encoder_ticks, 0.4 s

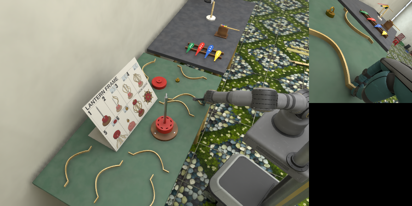R joints 112 -62 132 107 10 25 94, 477 90 12, 8 4 -100, 47 -89 0, 0, tips 12 34 104, 20 43 106, 7 45 104. Torso joints 582. Base. Camera 48 907 1066, 46 -44 -77, -69 -72 0
3322,1343,3547,3268,2158,2335,3118,0,12,34,104,20,43,106,7,45,104,582,0,0,2048

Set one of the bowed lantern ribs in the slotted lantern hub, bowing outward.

3317,1355,3541,3275,2155,2339,3114,0,19,63,88,16,28,98,4,32,97,582,0,0,2048
